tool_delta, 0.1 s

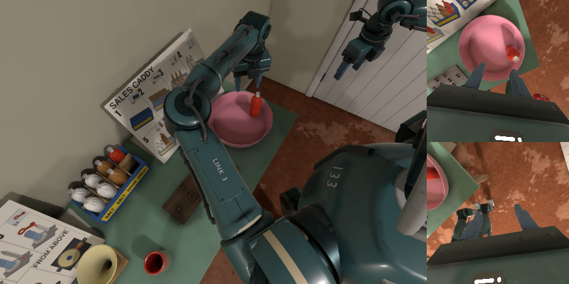R 410 531 513, -1 100 1, 87 0 49, 70. L 86 553 485, 0 100 0, 98 0 21, 55. Base. Camera 762, -5 89 45, 100 5 0

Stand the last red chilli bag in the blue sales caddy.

R500500500500500500500 L507539535500500500500
